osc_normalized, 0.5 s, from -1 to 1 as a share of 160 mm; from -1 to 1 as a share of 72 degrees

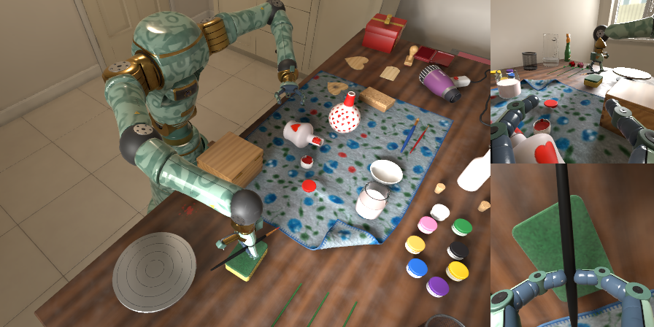R 547 -269 798, 0 0 -100, -95 31 0, 4, tips 0 -9 84, 0 6 84. L 395 136 902, 59 -81 0, -81 -59 0, 54, tips 0 32 97, 0 -32 97. Camera 751 -527 1463, -41 52 -75, 79 62 0

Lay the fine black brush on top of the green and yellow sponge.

[0.021, -0.007, -0.121, 0.000, 0.000, 0.000, 1.00, 0.000, 0.000, 0.000, 0.000, 0.000, 0.000, 0.000, 0.000, 0.000, 0.000, 0.000, 0.000, -0.30, 0.000, 0.000, 0.000, 0.000, 0.000, 0.000]
